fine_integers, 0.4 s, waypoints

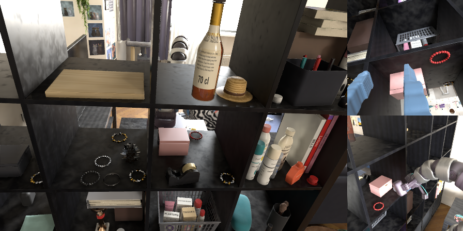R 262 254 91, 46 39 -80, -64 77 0, 69. Camera 1086 867 660, -69 -52 -51, -64 76 9
26228,25369,9110,-8625,23673,2881,6944

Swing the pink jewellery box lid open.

34768,36773,12390,-6388,22061,3501,6944
